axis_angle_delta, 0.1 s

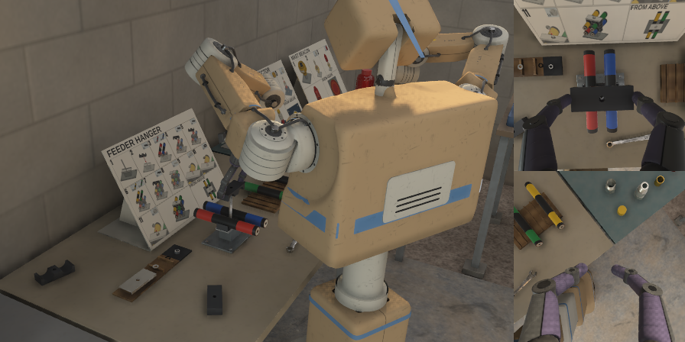R 382 -372 241, 34 -6 -94, -18 -98 0, 35, tips 0 -26 146, 0 25 146. L 416 128 162, 28 16 -95, 50 -87 0, 86, tips 0 55 146, 0 -47 147. Base. Camera -832 856 894, 76 -49 -43, -53 -85 4

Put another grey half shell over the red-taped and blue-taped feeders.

right position: 0.0 0.0 0.0; gripper: 3.4; index: 0.0 0.0 0.0
left position: -0.1 0.0 -1.1; rotation: 0.66 0.71 -0.24 0.1; gripper: 7.1; thumb: 0.0 -1.8 0.0; index: 0.0 2.8 -0.3
base: 0.0 0.0 0.0
